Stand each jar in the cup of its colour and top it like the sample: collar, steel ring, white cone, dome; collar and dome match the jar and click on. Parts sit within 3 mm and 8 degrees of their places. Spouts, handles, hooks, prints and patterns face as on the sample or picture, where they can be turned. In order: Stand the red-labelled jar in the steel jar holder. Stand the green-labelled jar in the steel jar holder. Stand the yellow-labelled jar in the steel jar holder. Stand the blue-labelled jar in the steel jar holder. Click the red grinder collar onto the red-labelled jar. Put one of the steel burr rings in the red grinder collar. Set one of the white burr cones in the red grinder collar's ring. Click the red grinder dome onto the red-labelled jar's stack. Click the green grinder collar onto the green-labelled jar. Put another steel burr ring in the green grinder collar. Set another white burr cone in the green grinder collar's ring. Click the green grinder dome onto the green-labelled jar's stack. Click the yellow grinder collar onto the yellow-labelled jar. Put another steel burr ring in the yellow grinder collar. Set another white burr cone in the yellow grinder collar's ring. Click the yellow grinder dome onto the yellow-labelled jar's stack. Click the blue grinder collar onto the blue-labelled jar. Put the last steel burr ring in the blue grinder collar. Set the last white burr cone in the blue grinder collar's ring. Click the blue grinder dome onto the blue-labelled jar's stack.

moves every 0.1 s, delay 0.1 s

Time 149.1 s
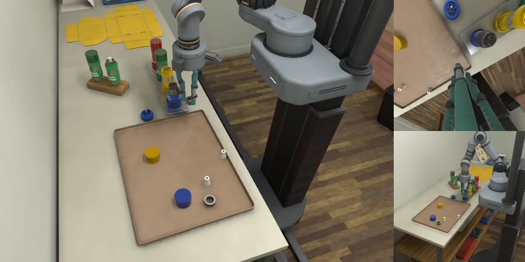C545 R496659455500600499453501588029e517533469

R477480542
R477481544
R477483544
R475485545
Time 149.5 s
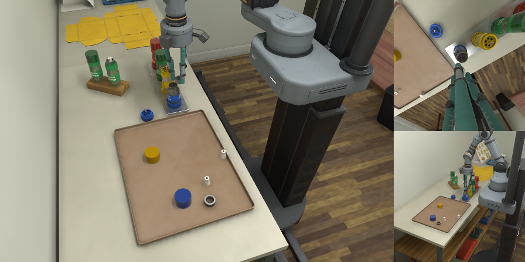C545 R486650473500600499453501588029e518529484

R476487544
R478493541
R481500536
R486507524
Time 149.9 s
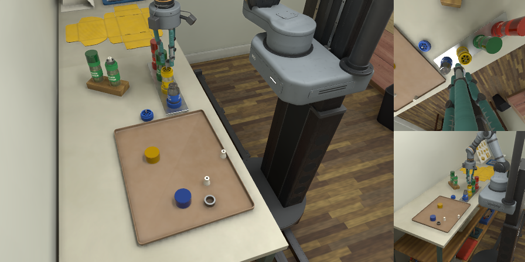C545 R476646491500600499453501588029e517529494

R492510512
R498508504
hold
hold
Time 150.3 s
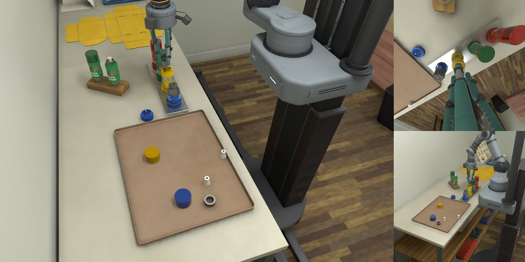C545 R474649496500600500453500588029e513531497

hold
hold
R500503499
R500507499
R500510499
